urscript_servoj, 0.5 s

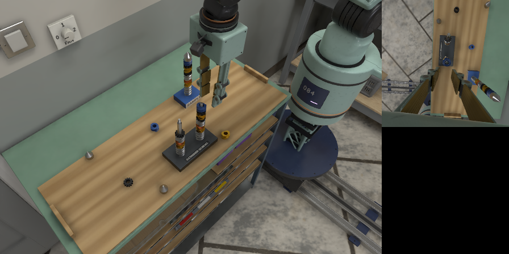R joints 10 22 111 0 46 -6, 684 -119 225, 2 0 -100, -8 -100 0, 42. Torso joints 86. Camera 1145 269 858, -42 -43 -80, -72 69 0
servoj([0.1799, 0.3836, 1.9344, 0.0031, 0.8080, -0.1049])
rq_move(193)
set_torso([0.086])

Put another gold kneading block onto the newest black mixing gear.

servoj([0.1342, 0.4619, 2.1060, -0.0053, 0.5757, 0.1103])
